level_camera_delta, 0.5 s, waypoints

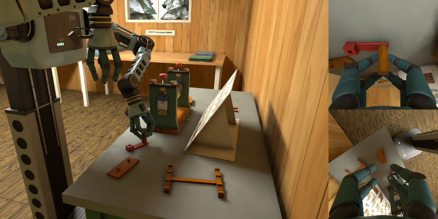R -172 150 660, 0 100 0, -70 0 71, 28, tips 19 -22 131, 19 23 131, -19 22 131, -19 -22 131. L -70 430 839, 35 86 -36, 73 -1 69, 15, tips 19 16 130, 19 -16 131, -19 -5 127, -19 6 127. Base. Camera 481, 0 36 93, 100 -1 0

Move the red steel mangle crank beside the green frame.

R500500500500500500513t500493500i500506500m500507500r500493500 L500498500500500500507t500505500i500495500m500496500r500504500 B500500500
